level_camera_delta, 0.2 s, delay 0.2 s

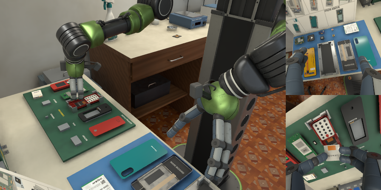R -227 433 647, -7 100 -6, 30 -3 -95, 25, tips 0 -22 129, 12 21 131, -12 21 131. L 108 337 311, -43 82 -37, -40 19 89, 126, tips 0 75 145, 12 -74 147, -12 -74 147. Base. Camera 491, 1 55 84, 100 -3 0

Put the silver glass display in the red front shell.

R507509502507463493485t500504498i500497499m500497499 L500500500 B500500500
